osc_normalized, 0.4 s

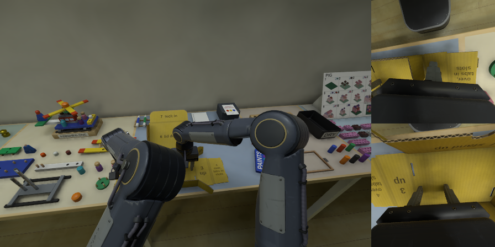R 486 -54 15, 1 0 -100, 0 100 0, 54. L 432 144 25, -14 -19 -97, 24 95 -22, 0. Base. Camera 56 -10 613, 78 -9 -62, -11 -99 0

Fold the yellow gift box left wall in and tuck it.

[0.000, 0.000, 0.000, 0.000, 0.000, 0.000, 0.02, 0.242, 0.495, 0.039, 0.246, -0.130, 0.279, 1.00, 0.000, 0.000, 0.000]
